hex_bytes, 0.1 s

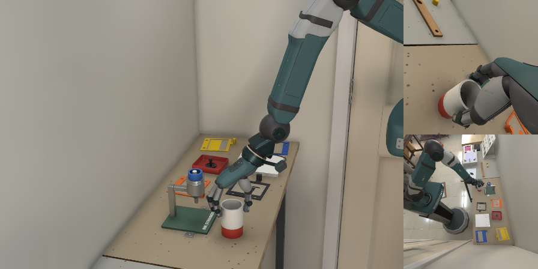R 52 671 1095, 0 100 0, -99 0 -15, 57, tips 15 10 125, 24 81 125, 7 82 125. Camera 743, -1 39 92, 100 4 0

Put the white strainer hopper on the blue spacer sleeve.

8008008008008008009B17FE7CC8017F782680380082B803
